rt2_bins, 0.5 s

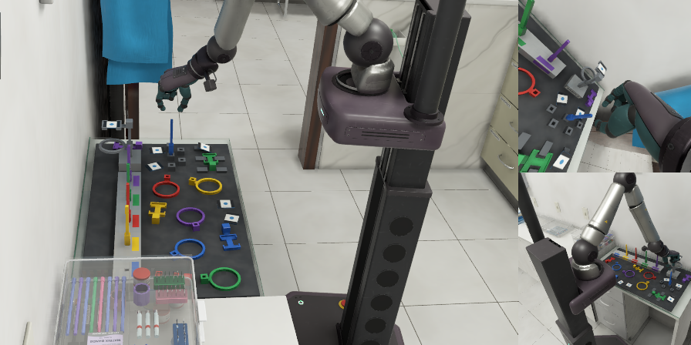R 528 -161 979, 7 -29 -95, 99 9 4, 18, tips 15 24 124, 15 70 126, 7 43 74, -9 40 66, -22 39 59. Base. Camera 403 1453 1812, -7 -84 -54, -100 2 9

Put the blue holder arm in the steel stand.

0 128 127 120 128 128 128 207 128 128 128 128 128 128 128 128 128 128 128 128 128 128 128 128 128 128
